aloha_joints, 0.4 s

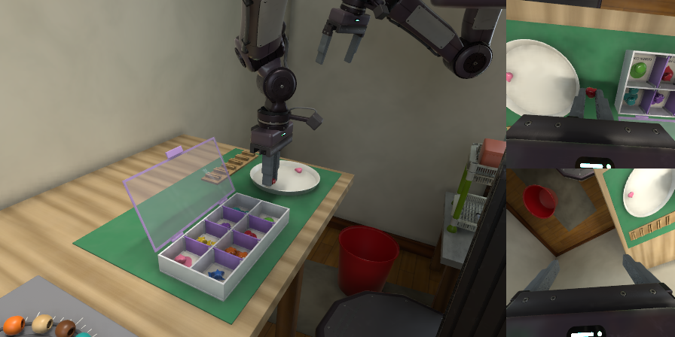R joints 0 13 -34 133 2 -114 49, 377 -73 1066, 26 -4 -96, 25 97 2, 110. L joints 51 58 -93 105 -59 -29 138, 343 265 840, 0 0 -100, -14 99 0, 17. Torso joints 871. Camera -18 818 1169, 54 -73 -42, -79 -61 3
[0.896, 1.014, -1.624, 1.827, -1.023, -0.500, 2.401, 0.15, -0.005, 0.233, -0.589, 2.323, 0.026, -1.986, 0.861, 1.00, 0.871]

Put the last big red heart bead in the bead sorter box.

[0.837, 1.307, -1.628, 1.940, -0.889, -0.442, 2.202, 0.00, -0.007, 0.233, -0.587, 2.322, 0.027, -1.985, 0.860, 1.00, 0.871]
